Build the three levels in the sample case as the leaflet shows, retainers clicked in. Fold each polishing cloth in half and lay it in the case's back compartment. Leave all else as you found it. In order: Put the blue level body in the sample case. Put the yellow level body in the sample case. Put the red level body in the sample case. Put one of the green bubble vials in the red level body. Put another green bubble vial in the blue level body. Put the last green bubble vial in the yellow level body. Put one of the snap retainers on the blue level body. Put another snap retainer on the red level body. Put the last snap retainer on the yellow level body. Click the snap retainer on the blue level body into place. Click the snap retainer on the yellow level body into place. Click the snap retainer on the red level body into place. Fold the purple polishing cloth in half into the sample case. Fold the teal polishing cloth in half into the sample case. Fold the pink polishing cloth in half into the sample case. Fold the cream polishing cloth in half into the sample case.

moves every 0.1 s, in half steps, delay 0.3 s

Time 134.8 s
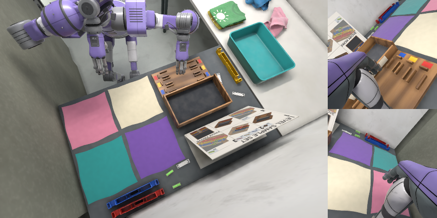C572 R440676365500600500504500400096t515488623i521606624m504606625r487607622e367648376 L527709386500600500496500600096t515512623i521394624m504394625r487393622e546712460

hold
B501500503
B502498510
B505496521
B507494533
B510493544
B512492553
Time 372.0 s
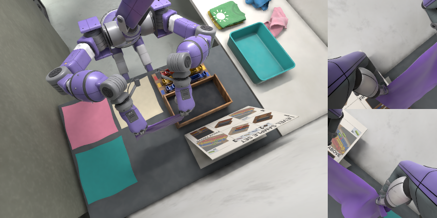C572 R487678289509598485553483417000t516540625i516554626m506545563r490543556e403665334 L528678308505598483472517594000t515457624i516444626m507455563r490457556e558667397

R545500557 L545502557
R547500557e542494498 L546500559e538508558
R545500557e545498497 L546500559e536508559
R545500557 L545500557e533510560
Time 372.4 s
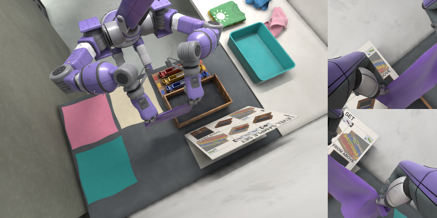C572 R497678301509598485553483417000t516540625i516554626m506545563r490543556e410662335 L537678320505598483472517594000t515457624i516444626m507455563r490457556e568670408

R545500558 L545500557
R545500558 L545500557
R546500559 L546498559
R545500557 L545500557
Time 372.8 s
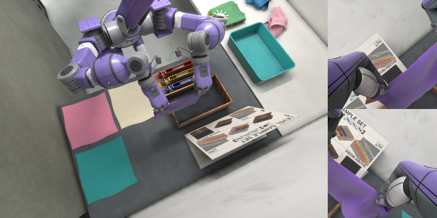C572 R505678312509598485553483417000t516540625i516554626m506545563r490543556e416662334 L546678330505598483472517594000t515457624i516444626m507455563r490457556e573671417

R545500557 L545500557
R545500557 L545502557
R546504559e550482519 L546504559
R542510559502500501500e548484521 L543510558502500501500
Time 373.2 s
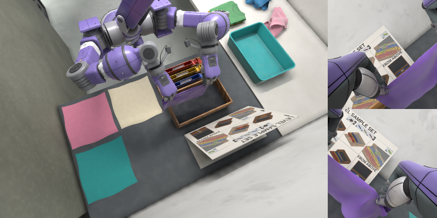C572 R516678325509598485553483417000t516540625i516554626m506545563r490543556e429658337 L556678343505598483472517594000t515457624i516444626m507455563r490457556e579675432

R536520557504500502500 L538518558504500502500
R531534550504500502500 L532534553506500502500
R524546541504500502500 L523546543
R513550525 L511548524
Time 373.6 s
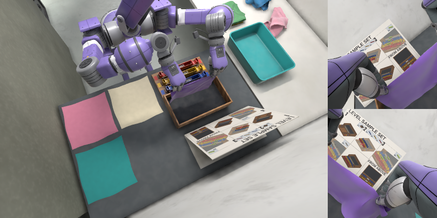C572 R525680337509599486553483417000t516540625i516554626m506545563r490543556e439656341 L565680355505599484472517595000t515457624i516444626m507455563r490457556e581679445

R505546513502500501500 L506544511502500501500
R501534503 L501534503
R500522500 L500524500
R500510500 L500512500
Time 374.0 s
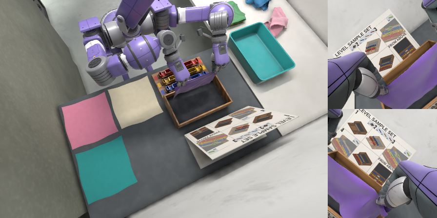C572 R529688344508599488553485417000t516540625i516554626m506545563r490543556e443658341 L569687363504599486472515595000t515457624i516444626m507455563r490457556e582683453

hold
hold
hold
hold
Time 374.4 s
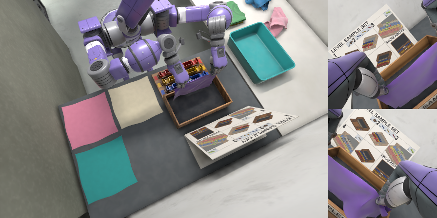C572 R529693345508599488553486416000t516540625i516554626m506545563r490543556e444661340 L569693363504599487472514595000t515457624i516444626m507455563r490457556e582685456

hold
hold
hold
hold
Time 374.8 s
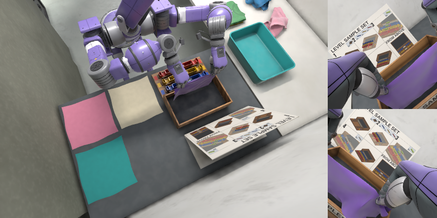C572 R529693345508599488553486416000t516540625i516554626m506545563r490543556e444661340 L569693363504599487472514595000t515457624i516444626m507455563r490457556e582685456

hold
hold
hold
hold
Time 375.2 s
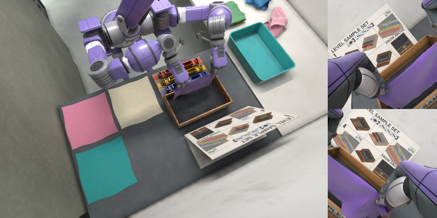C572 R529693345508599488553486416000t516540625i516554626m506545563r490543556e444661340 L569693363504599487472514595000t515457624i516444626m507455563r490457556e582685456

hold
R501504498 L501504498
R502510494 L502508494
R505514489 L505514489
R507514483e502500501 L507516483e500498496
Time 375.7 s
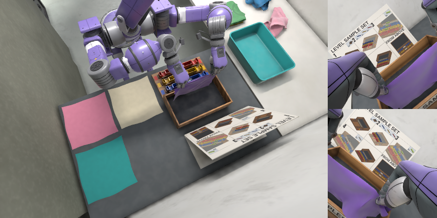C572 R529693345508599488553486416000t516540625i516554626m506545563r490543556e444661340 L569693363504599487472514595000t515457624i516444626m507455563r490457556e582685456

R509514480e499506497 L509516480
R510514476e502510496 L511514479
R510518476502500501500 L512518477502500501500
R510520476 L512520477
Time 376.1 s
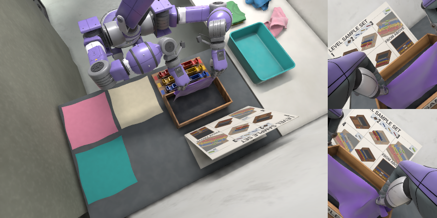C572 R530696342508599488553486416000t516540625i516554626m506545563r490543556e444662339 L571696361504599487472514595000t515457624i516444626m507455563r490457556e582685455

R509522480503500503500 L509522478502500501500
R509522480 L509522480503500499500
R511522481502500501500 L509522480504500500500
R511522479502500501500 L509520480
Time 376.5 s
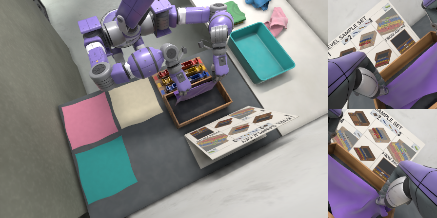C572 R532699337507599489553487416000t516540625i516554626m506545563r490543556e444664338 L573699356503599488472513595000t515457624i516444626m507455563r490457556e582685452

R509522478504500502500 L509522478504500502500
R509522480504500502500 L511522479
R509520480 L509520480502500501500
R508518482502500501500 L508518482502500501500
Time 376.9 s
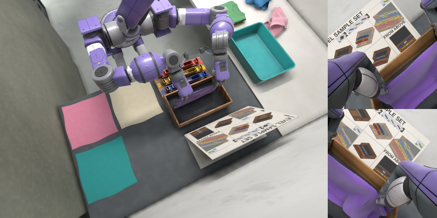C572 R534704333505600492553490416000t516540625i516554626m506545563r490543556e446668338 L575704351503600491472510596000t515457624i516444626m507455563r490457556e582686447

R507516483 L507518483
R506514487502500501500 L506514487502500501500
R503508493
L501502498
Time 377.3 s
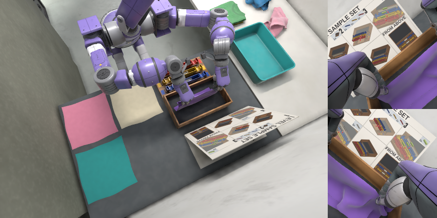C572 R536708329504600493554492416000t516540625i516554626m506545563r490543556e446671337 L577708347502600492472508596000t515457624i516444626m507455563r490457556e582688444

hold
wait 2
R498494504 L498494504
R497490507 L497490507
R494484513498500499500 L494484513498500499500
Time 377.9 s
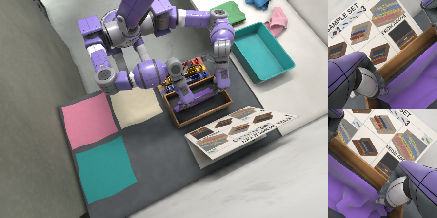C572 R536709328504600494554492416000t516540625i516554626m506545563r490543556e447672337 L577709347502600493472507596000t515457624i516444626m507455563r490457556e582688443

R493480517e494480504 L492480518
R491474520498500499500 L491474522498500499500
R489472521496500498500 L491472522496500498500
R488470523 L491470522
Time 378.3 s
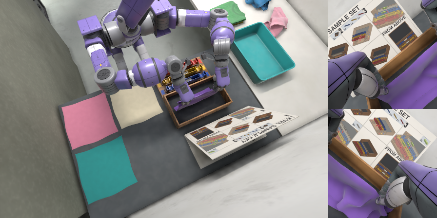C572 R535706330505600493554491416000t516540625i516554626m506545563r490543556e446670337 L576706349502600492472508596000t515457624i516444626m507455563r490457556e582687445

R490472524496500498500 L490472524498500499500
R490472524 L488472523496500498500e499486522
R490474524498500499500 L490474524
R489474526 L489472526
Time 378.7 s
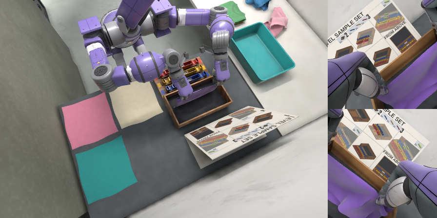C572 R533701334506599491553489416000t516540625i516554626m506545563r490543556e445667338 L574701353503599490472510595000t515457624i516444626m507455563r490457556e582686448

R488476528498500499500 L487476525497500501500
R487478525498500499500 L489478526
R486478527498500499500 L488478528
R489486526 L488486528500500500500
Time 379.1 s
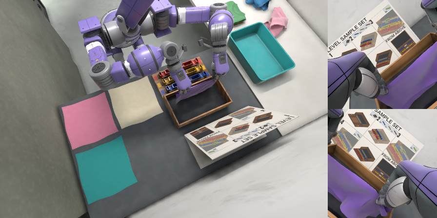C572 R531695340507599489553487416000t516540625i516554626m506545563r490543556e444662339 L571695359504599488472513595000t515457624i516444626m507455563r490457556e582684452

R490494524 L490494524
R492500518 L492500518
R494502513 L493502512
R497502507 L497502507
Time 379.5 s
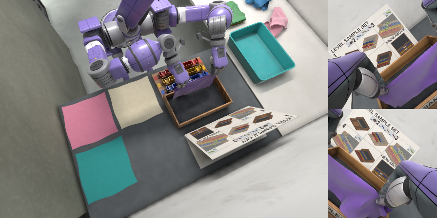C572 R528692345507599488553486416000t516540625i516554626m506545563r490543556e444660340 L569692364504599487472514595000t515457624i516444626m507455563r490457556e582684456

hold
L500500500
hold
hold
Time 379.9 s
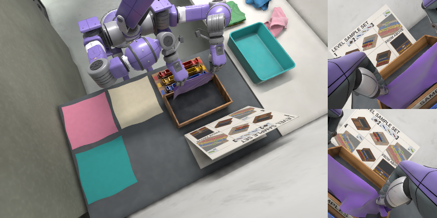C572 R528692347507599488553486416000t516540625i516554626m506545563r490543556e444660340 L568692366504599487472514595000t515457624i516444626m507455563r490457556e582684458

hold
hold
hold
hold
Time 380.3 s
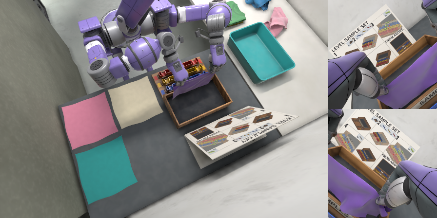C572 R528692347507599488553486416000t516540625i516554626m506545563r490543556e444660340 L568692366504599487472513595000t515457624i516444626m507455563r490457556e582684458

hold
hold
hold
R499504502 L499504502
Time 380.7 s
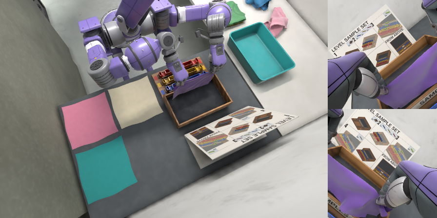C572 R528692347507599488553486416000t516540625i516554626m506545563r490543556e444660340 L568692366504599487472514595000t515457624i516444626m507455563r490457556e582684458

R498510504 L498510504
R498518506 L498518506
R498524506e497506497 L498524506
R502526496e497506497 L502526496
R506524485502500501500 L506524485502500501500
R509522478 L510522476
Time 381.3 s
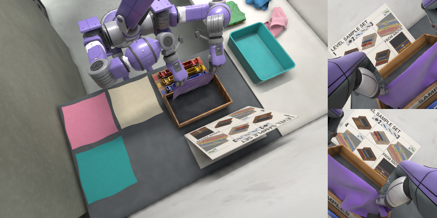C572 R527695348507599488553486417000t516540625i516554626m506545563r490543556e444661340 L568695367504599487472514595000t515457624i516444626m507455563r490457556e581685460

R511522474504500502500 L513522475504500502500
R511520474 L513522475
R513520475504500502500 L513520475503500499500
R513520475 L513520475503500499500
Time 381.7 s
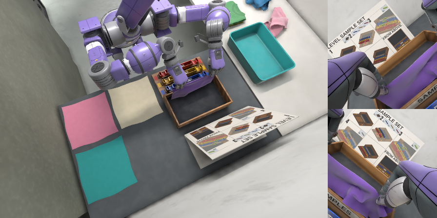C572 R528699346507599489553487416000t516540625i516554626m506545563r490543556e444663339 L569699364503599488472513595000t515457624i516444626m507455563r490457556e582686458

R513520475502500501500 L510520476
R513520475502500501500 L511520474502500501500
R511520474504500502500 L513520475504500502500
R510522476 L513522475e501498483
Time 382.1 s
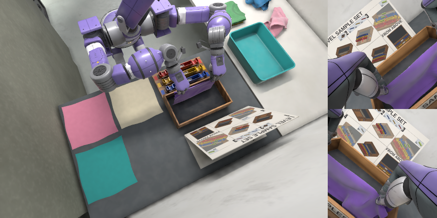C572 R531704340505599492553490416000t516540625i516554626m506545563r490543556e445667338 L572704358503600490472510595000t515457624i516444626m507455563r490457556e582687453

R513522475502500501500 L512522477502500501500
R512520477502500501500 L510518476503500499500
R513520475504500502500 L511520474
R511520474 L511522474504500502500
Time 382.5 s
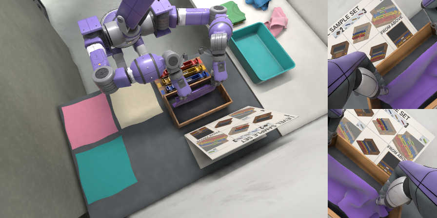C572 R533709335504600494554492416000t516540625i516554626m506545563r490543556e446670337 L574709353502600492472508596000t515457624i516444626m507455563r490457556e582687449

R510520476501500503500e510506502 L512520477
R510520476501500503500e508508501 L512520477502500501500
R513520475502500501500e506510501 L513520475503500499500
R513522475504500502500 L511522474504500500500
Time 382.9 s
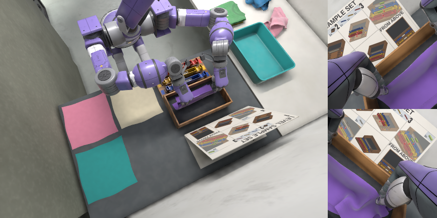C572 R536713330503600495554494416000t516540625i516554626m506545563r490543556e447673337 L577713348501600495472505596000t515457624i516444626m507455563r490457556e582688444

R511520474 L511518474
R510520476502500501500 L512520477502500501500
R510520476502500501500 L512520477502500501500
R511518479502500501500 L511518479502498501500
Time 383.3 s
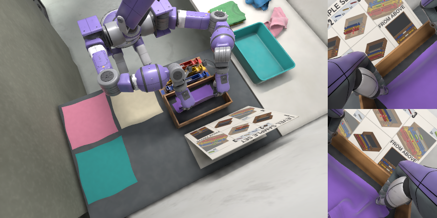C572 R538717325501600497554497416000t516540625i516554626m506545563r490543556e449675337 L579717343501600497472503596000t515457624i516444626m507455563r490457556e582690439

R511516481502500501500 L509516480502500501500
R506512485502500501500 L506512485502500501500
R505510489 L505510489
hold
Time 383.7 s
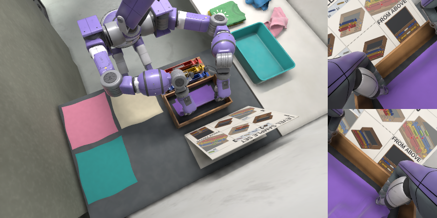C572 R541721320501600499554499416000t516540625i516554626m506545563r490543556e451678338 L581721339500600499472501596000t515457624i516444626m507455563r490457556e581691435

hold
hold
hold
Rt502524490i505475489 Lt502479491i504523490
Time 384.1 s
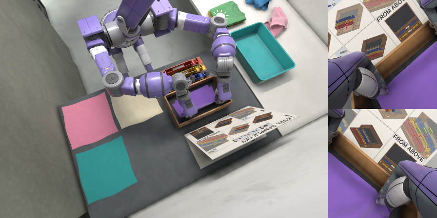C572 R541723318500600500554500416000t516540625i516554626m506545563r490543556e452679338 L582723337500600500472500596000t515457624i516444626m507455563r490457556e581691433

Rt501516493i503483493m500499503r500499502 L500500500502500501500t502487494i503516493m500500502r500501502
Rt500501498i501498498m500499506r500499505 Lt501502498i501502498m500501507r500502506
Rt499490499i499508499m500497509r500496508 Lt499513500i498493499r500501507
Rt499488500i499510499m500497506r500498507 Lt499514500i498491500r500500507
Rt499487500i498511499m500499504r500499505 Lt499513501i498490501m500500502r500501505
Rt500494500i499506500m500500502r500501503 Lt500505500i499496500m499500502
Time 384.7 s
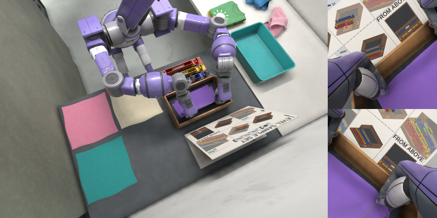C572 R541722318500600499554499416000t516540624i516555626m506544567r490542559e452679338 L582722337500600500472500596000t516459624i517444625m507456567r490459559e581691433

Rt501499500i500501500 Li500499500r500501502
Rm500501502r500500501 Lm500500502
Rt500501500 Lm500500502
hold
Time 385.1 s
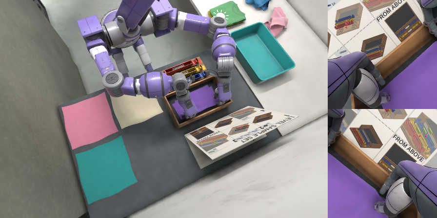C572 R541722318500600499554499416011t515528624i515565625m506542573r490541566e452679338 L582722337500600500472500596011t515471624i515436625m506456571r490460566e581691433

Lm500500502
hold
Lm500501501
R500494500 L500494500
R500486500 L501486498
R500474500 L501474498
R500468500 L500468500
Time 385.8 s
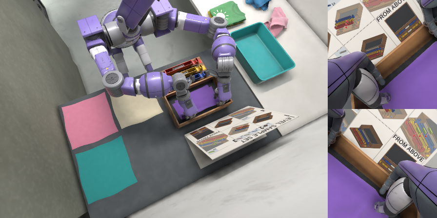C572 R541722318500600499554499416010t515529624i515564625m506543574r490540566e452679338 L582722337500600500472500596010t515471624i515435625m506456574r490460566e581691433

R500464500 L499464502
R499460502e501474507 L498460504498500499500e499480502
R497458507498500499500 L497458507496500498500
R495460511496500498500 L496460509496500498500
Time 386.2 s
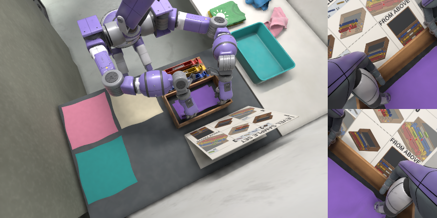C572 R541718318500600500554499416010t515529624i515564625m506543574r490540566e452677338 L582718337500600500472500596010t515471624i515436625m506457574r490460566e581690432

R496468509496500498500 L496468509496500498500
R498476506496500498500 L497474507
R498486504 L498486504498500499500
R499494502 L499496502
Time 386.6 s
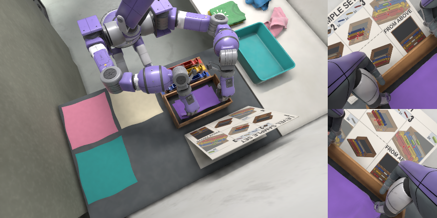C572 R541709320501600498554498416010t515529624i515564625m506543574r490540566e451672339 L581709338501600498472502596010t515471624i515436625m506457574r490460566e581686433

L500500500
hold
R499500497t500496500i500504500 L499500497t500504500i500496500
R488500486t500490500i500510500 L489500491499498502500t500509500i500491500
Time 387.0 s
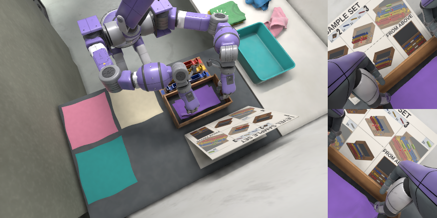C572 R540706320502600497554496416010t515529624i515564625m506543574r490540566e451671339 L581706339501600497472503596010t515471624i515436625m506457574r490460566e581685434

R478500471499498502500t500489500i500511500 L475500478499494502500t500511500i500489500
R464502452498494506500 L459502465499492502500
R453502436495492507500 L447502456500488504500
R442500423494490508500e451500481 L440502448499486506500e482490445
R436500416493490510500e449500482 L431500442498484506500e478486440
